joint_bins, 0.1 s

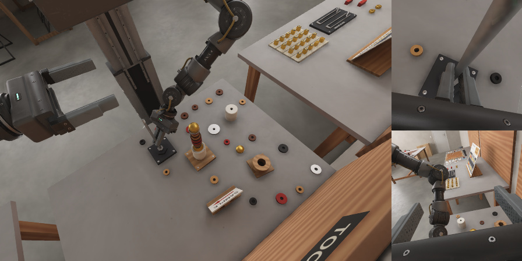R joints 98 59 -121 114 9 36 -104, 477 -146 538, -1 99 -14, 100 1 0, 110. L joints 50 8 -121 85 1 -24 -118, 358 -110 93, 16 -69 -71, -97 -23 0, 9. Torso joints 927. Base. Camera 788 -123 756, -48 22 -85, 57 81 -11

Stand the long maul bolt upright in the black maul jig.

128 128 128 128 128 128 128 255 127 128 128 127 128 129 128 0 128 128 128 128
